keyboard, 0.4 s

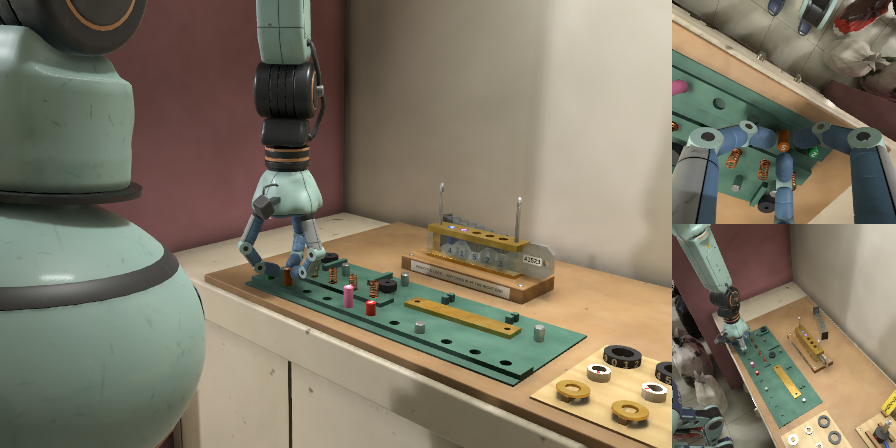R -65 318 908, -1 100 -2, -70 1 71, 21, tips 0 -17 132, 16 10 132, -16 10 132. Base. Camera 341, 0 26 97, 100 -1 0

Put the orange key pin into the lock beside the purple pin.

> f4 x13 thumb 0 5 0 index -4 -3 0 middle 4 -3 0
